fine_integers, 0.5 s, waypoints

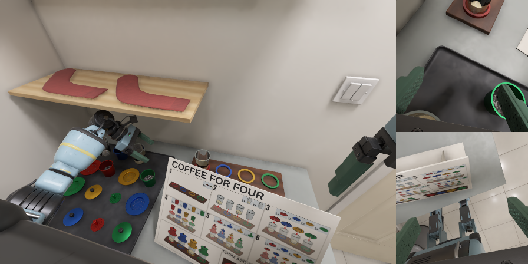R 299 -195 414, 0 0 -100, -14 -99 0, 110. L 540 355 115, 18 -64 -74, -96 -27 -1, 92. Base. Head 15 40. Camera 133 25 622, 74 20 -64, 26 -97 0
29931,-19481,41438,31295,-2220,31,11000,54032,35527,11496,20632,-15664,7957,9223,0,0,0,2624,6983

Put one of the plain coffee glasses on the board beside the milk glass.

29960,-19765,41379,31324,-2228,35,11000,54021,35203,11506,20681,-15699,7871,9223,33,625,218,2587,6977
